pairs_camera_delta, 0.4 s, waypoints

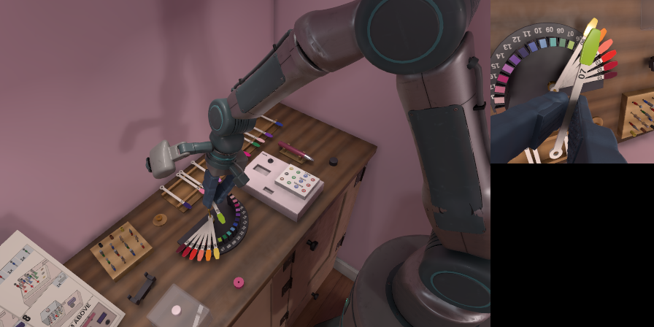R -88 91 809, -25 75 61, -86 12 -49, 7. Camera 768, -6 -68 -73

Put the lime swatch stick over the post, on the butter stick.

position x=+1 y=+49 z=+1 rotation rx=-0.9 ry=+1.8 rz=+3.2 grip=-2
